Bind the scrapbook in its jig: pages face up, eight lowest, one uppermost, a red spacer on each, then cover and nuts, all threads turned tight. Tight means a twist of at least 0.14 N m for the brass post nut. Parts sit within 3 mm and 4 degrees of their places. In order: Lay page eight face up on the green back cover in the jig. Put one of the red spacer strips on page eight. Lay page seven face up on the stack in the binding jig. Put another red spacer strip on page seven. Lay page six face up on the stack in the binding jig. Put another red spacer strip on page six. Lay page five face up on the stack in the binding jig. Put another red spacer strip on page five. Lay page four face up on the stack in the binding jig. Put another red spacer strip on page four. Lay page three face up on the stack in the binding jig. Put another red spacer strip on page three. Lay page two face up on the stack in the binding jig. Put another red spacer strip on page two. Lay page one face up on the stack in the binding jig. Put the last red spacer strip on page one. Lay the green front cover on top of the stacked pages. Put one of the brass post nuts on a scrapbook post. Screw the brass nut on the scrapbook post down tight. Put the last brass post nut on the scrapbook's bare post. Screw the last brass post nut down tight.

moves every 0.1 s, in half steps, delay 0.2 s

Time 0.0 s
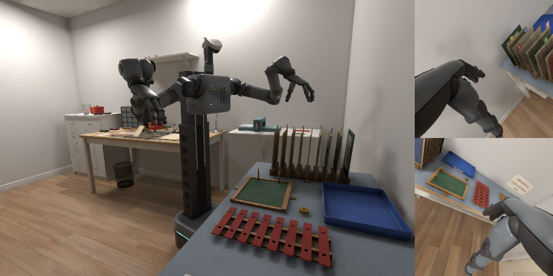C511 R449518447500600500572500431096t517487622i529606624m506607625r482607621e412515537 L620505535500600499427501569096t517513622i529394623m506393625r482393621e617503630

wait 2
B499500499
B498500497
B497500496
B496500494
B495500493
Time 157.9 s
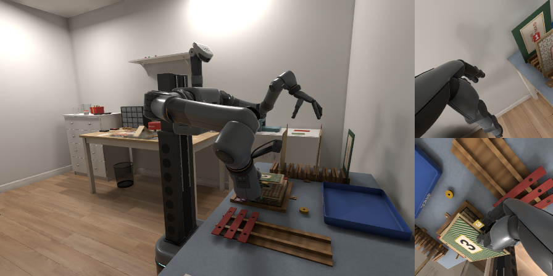C511 R535561395541520589497598480000t517539623i524555624m506554625r487542557e461505427 L627526523500600499411501546096t517513622i529394623m506393625r482393621e589526612

R498502501503502501500
hold
hold
R510494515499498498500
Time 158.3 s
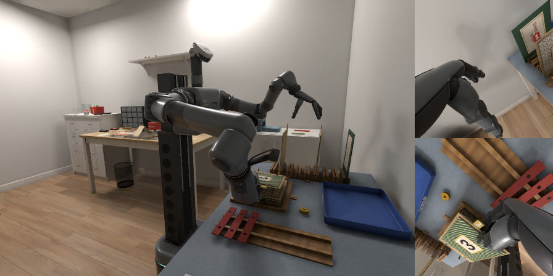C511 R534562395544518588495598482000t517539623i524555624m506554625r487542557e461506427 L627526523500600499411501546096t517513622i529394623m506393625r482393621e589526612

R517488529499496494500
R524488542499496494500
R525490548500498496500
R521498545
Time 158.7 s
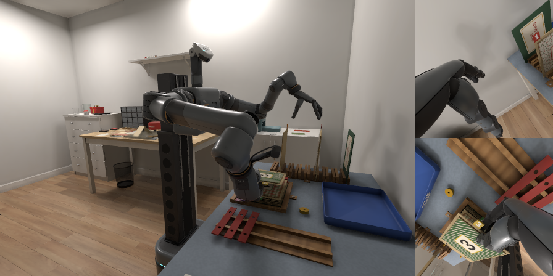C511 R537560400542517589498598482000t517539623i524555624m506554625r487542557e458504428 L627526523500600499411501546096t517513622i529394623m506393625r482393621e589526612

R517504536
R510506524
R506506512
R503504505
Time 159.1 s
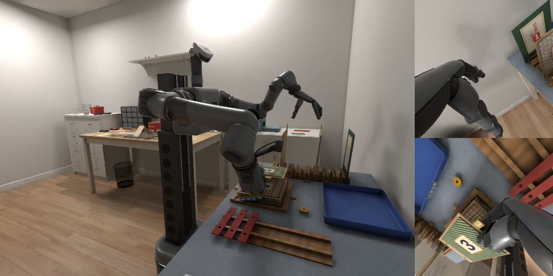C511 R541560408542517589499598482000t517539623i524555624m506554625r487542557e456502428 L627526523500600499411501546096t517513622i529394623m506393625r482393621e589526612

hold
hold
hold
R495502498499502498500
R490504498499504498500
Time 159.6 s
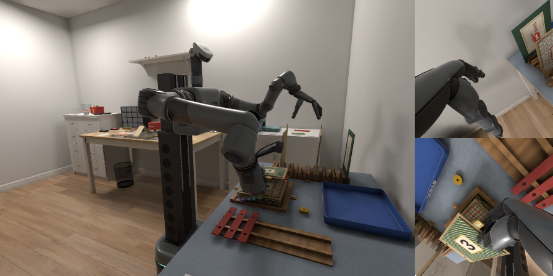C511 R542561408542517589499598482000t517539623i524555624m506554625r487542557e455503428 L627526523500600499411501546096t517513622i529394623m506393625r482393621e589526612

R488504499500506500500
R491502500
R496504500500502500500
R500508500
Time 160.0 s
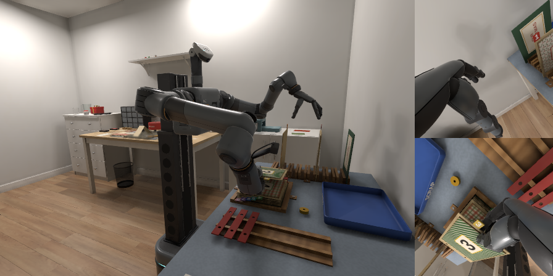C511 R540562408545517588499598481000t517539623i524555624m506554625r487542557e453501429 L627526523500600499411501546096t517513622i529394623m506393625r482393621e589526612

R500512500
R500512500
R501510502498500501500
R501510502496500502500
